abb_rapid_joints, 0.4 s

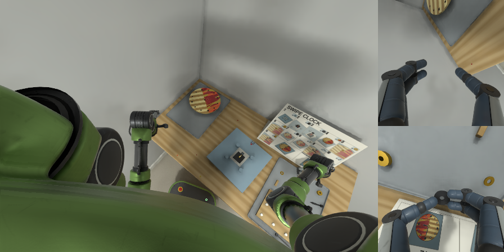R joints 39 17 62 -35 -54 -119, 459 -591 891, 0 -1 -100, -10 100 -1, 17, tips 0 -15 130, 12 19 131, -12 19 131. L joints 18 -22 137 0 -107 0, 404 329 1113, 70 24 -67, -64 -21 -74, 55, tips 0 37 145, 12 -35 147, -12 -35 147. Torso joints 823. Base. Camera 92 20 1809, 43 16 -89, 34 -94 0
T_ROB_R: MoveAbsJ [38.6,17.3,61.6,-35.2,-54.0,-119.4], vmax, fine, tool0;
T_ROB_R: g_MoveTo 16.5;
T_ROB_R: Set_thumb [0.0,-14.8,129.7];
T_ROB_R: Set_index [11.5,19.2,130.8];
T_ROB_R: Set_middle [-11.5,18.6,131.1];
T_ROB_L: MoveAbsJ [18.4,-21.7,137.1,-0.2,-107.5,0.3], vmax, fine, tool0;
T_ROB_L: g_MoveTo 55.2;
T_ROB_L: Set_thumb [0.0,36.9,145.3];
T_ROB_L: Set_index [11.5,-35.4,146.7];
T_ROB_L: Set_middle [-11.5,-35.4,146.7];
Set_torso [822.7];
Set_base [0.0,0.0,0.0];

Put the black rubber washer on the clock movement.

T_ROB_R: MoveAbsJ [36.0,11.9,76.5,-32.6,-63.1,-122.9], vmax, fine, tool0;
T_ROB_R: g_MoveTo 1.6;
T_ROB_R: Set_thumb [0.0,-10.8,127.9];
T_ROB_R: Set_index [11.5,16.2,129.8];
T_ROB_R: Set_middle [-11.5,14.7,129.7];
T_ROB_L: MoveAbsJ [18.5,-21.7,137.1,-0.2,-107.4,0.2], vmax, fine, tool0;
T_ROB_L: g_MoveTo 55.8;
T_ROB_L: Set_thumb [0.0,36.7,145.4];
T_ROB_L: Set_index [11.5,-35.8,146.8];
T_ROB_L: Set_middle [-11.5,-35.8,146.8];
Set_base [-0.1,-0.1,0.0];
